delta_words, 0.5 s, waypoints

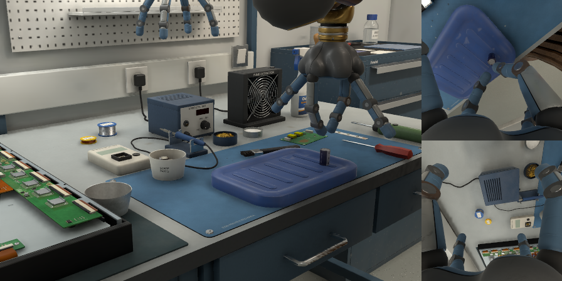R -95 78 1396, 0 100 0, -24 0 -97, 195, tips 0 -110 179, 109 0 179, 0 109 179, -109 0 179. L 247 259 1015, 0 100 0, 76 1 65, 11, tips 0 15 179, 146 0 158, 0 -15 179, -145 0 159. Camera 1168, 0 27 96, 100 1 0

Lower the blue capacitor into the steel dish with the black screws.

R right 0 L down 22 away 1 tipaway 0 open 8t500504500i499500501m500496500r498500499
